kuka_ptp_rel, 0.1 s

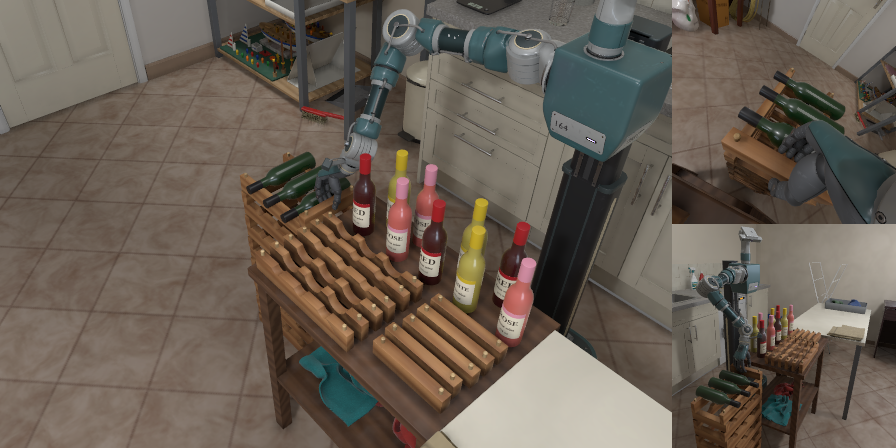R joints 69 80 -118 96 39 -52 142, 391 -515 -6, 18 15 -97, 3 -99 -14, 39, tips 15 20 124, 21 73 125, 4 74 125, -12 74 122, -28 76 109. Torso joints 732. Base. Camera 1253 563 1146, -47 -57 -67, -77 64 -1

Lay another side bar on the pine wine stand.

PTP_REL {A1 1.40, A2 2.26, A3 1.30, A4 2.32, A5 0.76, A6 -0.79, A7 -4.20}
GRIP(35.2)
